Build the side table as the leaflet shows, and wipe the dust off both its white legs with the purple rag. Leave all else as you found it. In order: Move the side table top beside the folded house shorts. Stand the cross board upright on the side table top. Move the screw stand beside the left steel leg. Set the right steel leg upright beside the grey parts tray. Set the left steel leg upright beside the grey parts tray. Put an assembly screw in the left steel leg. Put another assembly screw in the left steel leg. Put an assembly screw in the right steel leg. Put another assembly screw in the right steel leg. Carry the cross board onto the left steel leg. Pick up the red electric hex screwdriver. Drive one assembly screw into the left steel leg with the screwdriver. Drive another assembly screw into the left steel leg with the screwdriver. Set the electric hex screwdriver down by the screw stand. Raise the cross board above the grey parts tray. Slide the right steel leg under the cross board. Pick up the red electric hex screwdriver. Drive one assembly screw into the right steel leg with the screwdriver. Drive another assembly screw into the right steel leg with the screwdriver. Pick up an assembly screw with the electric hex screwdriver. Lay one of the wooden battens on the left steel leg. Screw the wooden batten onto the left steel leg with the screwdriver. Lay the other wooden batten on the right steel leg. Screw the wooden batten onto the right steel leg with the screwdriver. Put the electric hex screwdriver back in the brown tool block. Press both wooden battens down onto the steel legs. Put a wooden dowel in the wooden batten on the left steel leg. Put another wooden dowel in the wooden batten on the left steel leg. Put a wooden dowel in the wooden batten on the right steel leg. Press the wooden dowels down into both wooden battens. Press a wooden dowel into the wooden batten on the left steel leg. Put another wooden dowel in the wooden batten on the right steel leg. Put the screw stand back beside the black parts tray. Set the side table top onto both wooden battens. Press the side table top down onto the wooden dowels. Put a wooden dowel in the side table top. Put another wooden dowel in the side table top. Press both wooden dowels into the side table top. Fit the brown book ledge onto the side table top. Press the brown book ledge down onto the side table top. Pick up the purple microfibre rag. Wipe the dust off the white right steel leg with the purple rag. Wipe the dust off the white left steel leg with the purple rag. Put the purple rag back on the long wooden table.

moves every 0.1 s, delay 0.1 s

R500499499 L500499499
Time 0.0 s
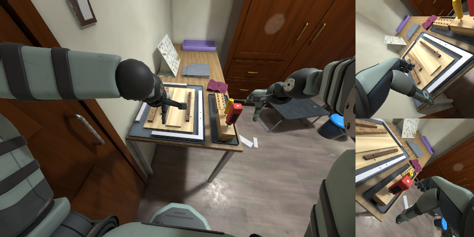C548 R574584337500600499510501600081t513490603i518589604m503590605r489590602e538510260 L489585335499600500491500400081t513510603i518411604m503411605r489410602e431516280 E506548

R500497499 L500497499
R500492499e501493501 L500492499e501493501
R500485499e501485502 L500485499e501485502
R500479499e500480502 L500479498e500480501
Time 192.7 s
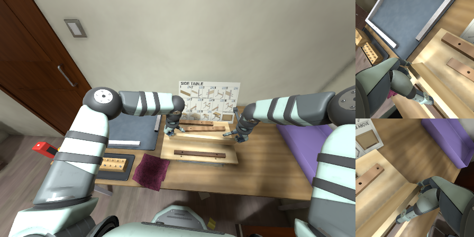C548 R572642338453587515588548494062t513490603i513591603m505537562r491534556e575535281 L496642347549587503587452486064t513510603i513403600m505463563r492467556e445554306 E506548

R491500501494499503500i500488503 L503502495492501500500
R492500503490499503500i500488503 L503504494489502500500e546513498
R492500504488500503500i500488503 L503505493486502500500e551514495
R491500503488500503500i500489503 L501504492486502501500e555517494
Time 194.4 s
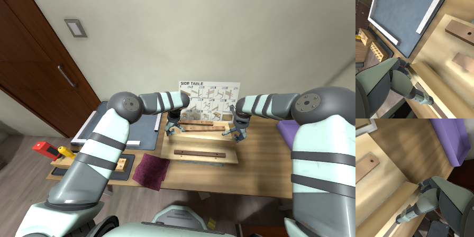C548 R572645340451587494586547483061t513490603i512591603m505537562r491534556e568542289 L496645349545587482588454497064t513510603i513404601m505463563r492467556e459557305 E506548

Ri502490503
Ri502490503
Ri502490503
Ri502490503
hold
Ri501490503
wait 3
Li499521506
Ri501491502
hold
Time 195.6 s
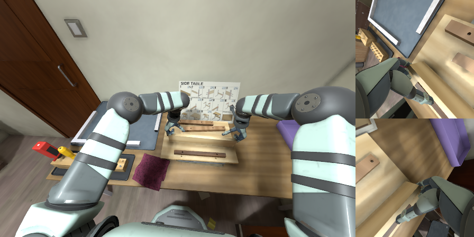C548 R572645340451587494586547483061t513490603i513591603m505537562r491534556e568542288 L496645349545587482588453497064t513510603i512404601m505463563r492467556e459557305 E506548

hold
hold
hold
Ri501491502
L500507487
hold
Li501521506
hold
Ri500491502
Ri500491502
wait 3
Ri501492502
Ri501492502
hold
hold
Li501521506
L500506487
hold
hold
R491502499499500503500 L500507488
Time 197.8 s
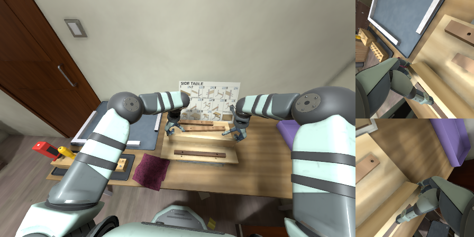C548 R572645340451587494586547483062t513490603i513591603m505537562r491534556e568542288 L496645349545587482588453497064t513510603i513404601m505463563r492467556e460557305 E506548

R492502500498500503500i501491502 L499507490496500498500
R492503502497500503500 L499507492495500498500
R492503503497499502500 L499506494495499498500
R492503502497499502500 L499505494495499499500
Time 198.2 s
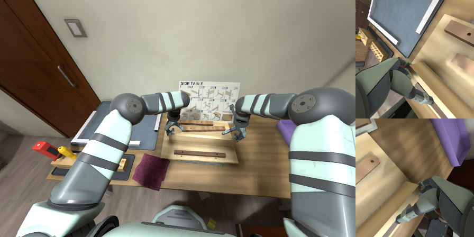C548 R573645341450586492586548481062t513490603i513591603m505537562r491534556e567543290 L496645350546587481588453499063t513510603i513405601m505463563r492467556e462559305 E506548

R493503501497500503500 L498504493496499498500
R494502499 L497504491
R496502497 L494504490
R499501496 L491504489
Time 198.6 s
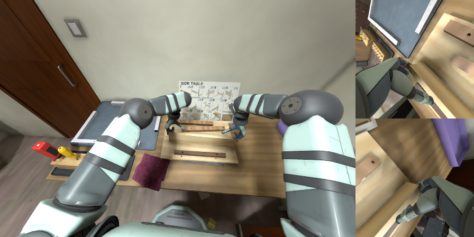C548 R573645342450586489586547479061t513490603i513590603m505537562r491534556e565546291 L496645351546586477588453501063t513510603i513406601m505463563r492467556e466561304 E506548

R501501496 L489504489
R503501496i501495501 L487504490
R505500496i500497500 L486503490499499499500
R506499496i500500499 L485502490
